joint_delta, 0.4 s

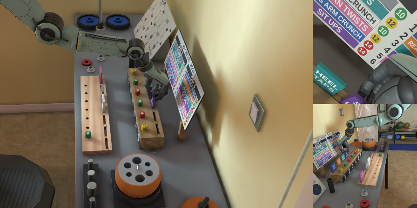R joints -2 36 48 -1 -54 -10, 778 37 118, -11 -12 -99, 98 18 -13, 4, tips 20 44 148, 30 68 150, 8 67 150, -14 52 67. Torso joints 825. Base. Camera 695 -1397 1254, 5 77 -63, 100 0 8

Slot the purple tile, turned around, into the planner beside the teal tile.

R500500500500500500518t500490500i500509500m500510500r500498505 B500500500
